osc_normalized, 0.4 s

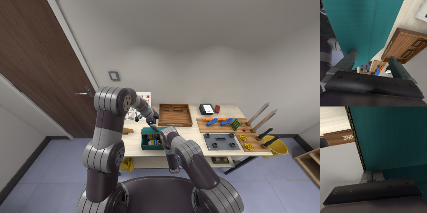R 477 -85 114, 100 3 -1, -3 100 -3, 6. L 495 23 269, 10 -38 -92, 100 2 10, 94. Base. Camera 41 1 897, 71 0 -71, 0 -100 0

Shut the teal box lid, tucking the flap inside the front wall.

[0.000, 0.000, 0.000, 0.000, 0.000, 0.000, 0.90, -0.054, -0.005, -0.323, -0.010, 0.213, -0.008, -1.00, 0.000, 0.000, 0.000]
